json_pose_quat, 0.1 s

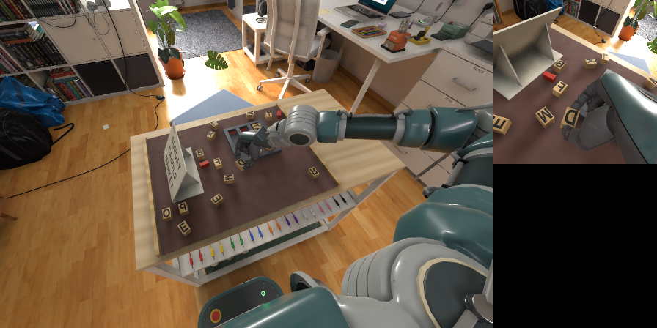R 450 -144 78, -11 40 -91, 97 25 -1, 14, tips 15 27 124, 15 66 125, 6 45 62, -10 42 57, -22 41 51. Base. Camera 120 -31 550, 55 -21 -81, -36 -93 0
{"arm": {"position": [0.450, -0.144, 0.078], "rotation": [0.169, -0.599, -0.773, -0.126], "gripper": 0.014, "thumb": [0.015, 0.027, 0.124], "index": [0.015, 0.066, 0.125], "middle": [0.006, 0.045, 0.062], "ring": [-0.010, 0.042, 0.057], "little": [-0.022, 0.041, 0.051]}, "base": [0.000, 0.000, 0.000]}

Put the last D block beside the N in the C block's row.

{"arm": {"position": [0.474, -0.158, 0.077], "rotation": [0.141, -0.724, -0.658, -0.154], "gripper": 0.000, "thumb": [0.016, 0.040, 0.121], "index": [0.017, 0.054, 0.122], "ring": [-0.011, 0.042, 0.056], "little": [-0.022, 0.042, 0.051]}}
